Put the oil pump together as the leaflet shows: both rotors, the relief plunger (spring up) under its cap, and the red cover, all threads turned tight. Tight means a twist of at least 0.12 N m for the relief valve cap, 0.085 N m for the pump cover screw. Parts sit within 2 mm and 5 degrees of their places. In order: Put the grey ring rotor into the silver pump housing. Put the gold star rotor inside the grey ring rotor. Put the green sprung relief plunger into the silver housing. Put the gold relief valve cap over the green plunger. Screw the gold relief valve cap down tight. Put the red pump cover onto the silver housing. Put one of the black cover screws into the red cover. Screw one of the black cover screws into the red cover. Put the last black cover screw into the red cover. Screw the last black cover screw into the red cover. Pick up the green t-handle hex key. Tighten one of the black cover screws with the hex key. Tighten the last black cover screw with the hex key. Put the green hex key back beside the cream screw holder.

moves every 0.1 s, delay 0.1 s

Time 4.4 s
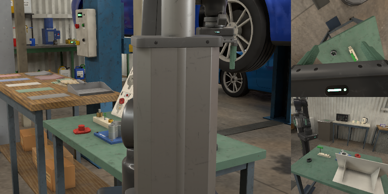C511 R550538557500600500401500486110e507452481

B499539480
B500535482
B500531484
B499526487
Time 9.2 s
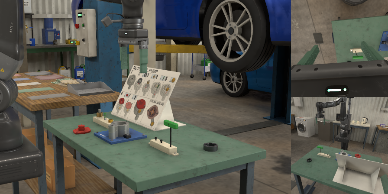C511 R490539557501600500446500584110e401452565

R528524526498481496500
R535529531496473494500
R538532534495468493500
R540534535494466493500
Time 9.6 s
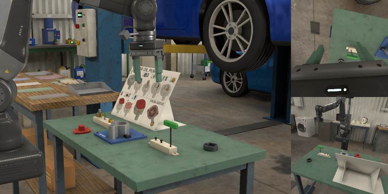C511 R503551568507600497422508562082e412455569

R540535535493465493500
R540535535492465493500
R539534535491465493500
R539534535490465494500
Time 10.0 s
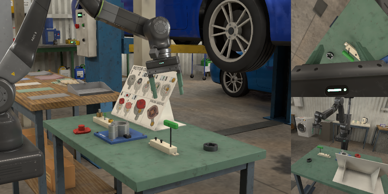C511 R523568585520598492403521508082e431465581

R539535535489466494500
R539536534488466495500
R539536534487466495500
R538536533485467495500
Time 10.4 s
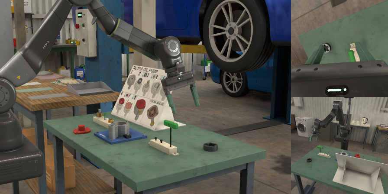C511 R538582599530595488411524461082e442475589

R537537533484468496500
R537538533484468497500
R536539531484469497500
R531538527486474497500
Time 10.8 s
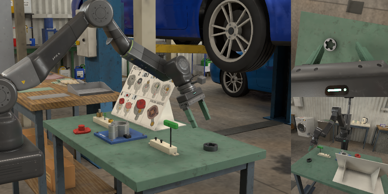C511 R556600615542589483445510417082e457498603

R524535521488480498500
R516527513492487498500
R508518507496493498500
R503508502
